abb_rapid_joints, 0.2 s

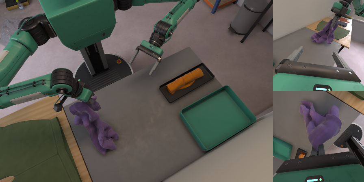R joints 96 48 -77 116 100 -90 123, 519 -159 996, 10 21 -97, -79 -58 -21, 2. L joints 81 71 -77 136 90 -30 1, 480 130 1002, 40 -81 -42, -90 -44 0, 106. Torso joints 515. Base. Camera 899 -113 1767, -38 19 -91, 49 87 -2
T_ROB_R: MoveAbsJ [96.0,47.7,-77.2,115.7,99.7,-90.3,123.0], vmax, fine, tool0;
T_ROB_R: g_MoveTo 2.0;
T_ROB_L: MoveAbsJ [81.3,71.4,-77.3,136.0,90.0,-29.7,1.0], vmax, fine, tool0;
T_ROB_L: g_MoveTo 106.2;
Set_torso [515.2];
Set_base [0.0,0.0,0.0];

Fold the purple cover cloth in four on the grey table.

T_ROB_R: MoveAbsJ [97.9,47.5,-72.8,112.2,105.5,-90.4,105.7], vmax, fine, tool0;
T_ROB_R: g_MoveTo 0.0;
